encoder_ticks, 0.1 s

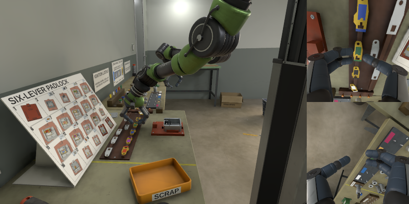R joints 46 2 94 -40 -102 -84, 296 -542 107, 0 0 -100, 85 53 0, 32, tips 0 -25 130, 12 24 131, -12 24 131. L joints -50 25 47 -39 -50 -112, 481 -169 19, 0 0 -100, 100 -2 0, 20, tips 0 19 129, 12 -18 130, -12 -18 130. Torso joints 816. Base. Camera 330 602 372, 8 -95 -30, -100 -8 -2
2570,2066,3123,1594,886,1087,32,0,-25,130,12,24,131,-12,24,131,1482,2335,2582,1607,1475,778,20,0,19,129,12,-18,130,-12,-18,130,816,0,0,2048

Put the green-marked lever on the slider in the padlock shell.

2570,2065,3123,1594,886,1087,33,0,-25,129,12,25,131,-12,25,131,1482,2340,2562,1598,1487,792,20,0,19,129,12,-19,131,-12,-18,130,816,0,0,2048
